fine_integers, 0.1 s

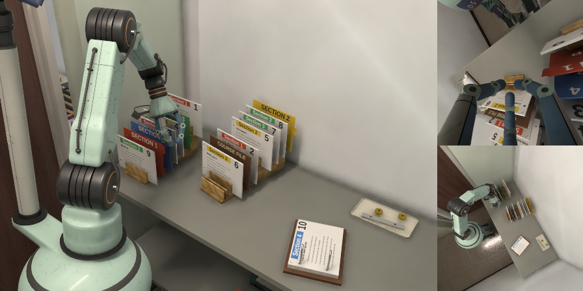R 381 105 198, -14 -45 -88, 84 42 -35, 18, tips 0 -17 146, 14 8 146, -15 8 146. Base. Camera -505 -769 949, 67 52 -53, 61 -79 0
38051,10543,19796,14675,25580,-7269,1757,0,-1699,14613,1419,810,14650,-1490,825,14632,0,0,0

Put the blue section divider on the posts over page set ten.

39447,16815,20488,17432,24785,-4690,1783,0,-1667,14615,1391,822,14638,-1457,815,14639,-3,0,0
